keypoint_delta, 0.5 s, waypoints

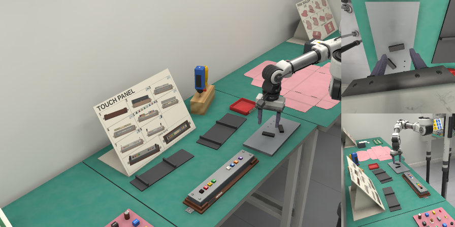R 360 844 1283, 0 100 -1, -89 0 45, 61. Base. Camera 919, -3 52 86, 100 6 0

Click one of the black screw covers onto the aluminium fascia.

R504516496500500500500501501 B500500500
